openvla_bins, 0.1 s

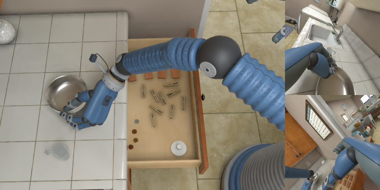R 434 -281 1095, -91 40 9, -37 -90 23, 154, tips 26 -17 196, 37 167 199, 7 168 200, -22 168 194. L -292 68 1215, -81 16 57, -2 -97 25, 0, tips 26 -61 197, 41 -82 199, 11 -88 199, -19 -67 92. Camera 1410, -2 -42 -91

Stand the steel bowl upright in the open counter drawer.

128 128 128 128 128 128 255 128 128 128 128 128 128 128 128 128 128 128 128 128 128 128 128 128 128 0 128 128 128 128 128 128 128 128 128 128 128 128
